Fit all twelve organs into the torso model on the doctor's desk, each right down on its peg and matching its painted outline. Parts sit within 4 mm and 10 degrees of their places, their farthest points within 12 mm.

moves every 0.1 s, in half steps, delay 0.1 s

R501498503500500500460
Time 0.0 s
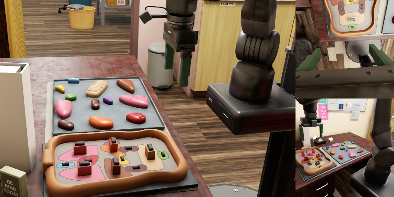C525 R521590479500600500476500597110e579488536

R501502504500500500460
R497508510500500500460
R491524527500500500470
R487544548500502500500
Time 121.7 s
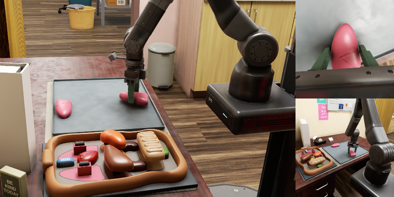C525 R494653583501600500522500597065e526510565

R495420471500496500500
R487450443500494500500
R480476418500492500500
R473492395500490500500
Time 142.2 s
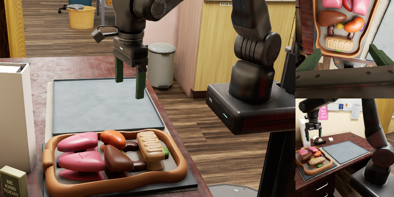C525 R491604487501600500451500587109e559496527

done
